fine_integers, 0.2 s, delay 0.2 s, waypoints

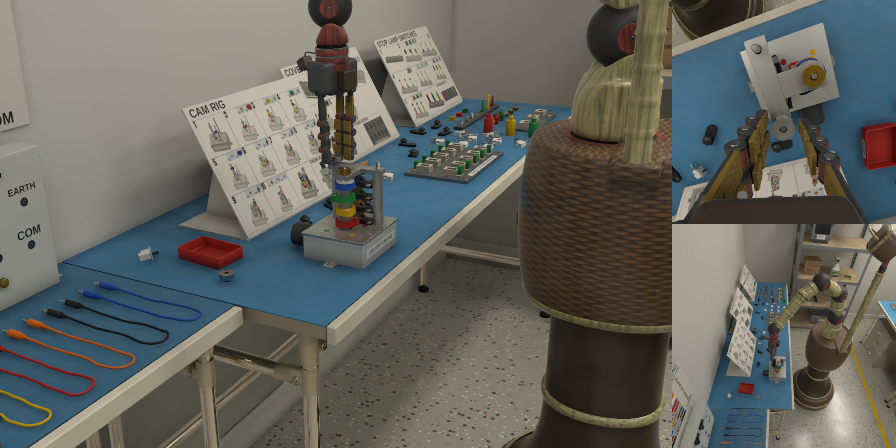R 532 206 194, -1 0 -100, 34 94 -1, 36. Base. Camera -111 1580 615, 40 -85 -35, -91 -42 -2
53202,20563,19377,-5396,-30841,74,3597,0,0,0

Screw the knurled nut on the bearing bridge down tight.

53200,20593,19351,1641,-31316,37,3599,-10,53,2
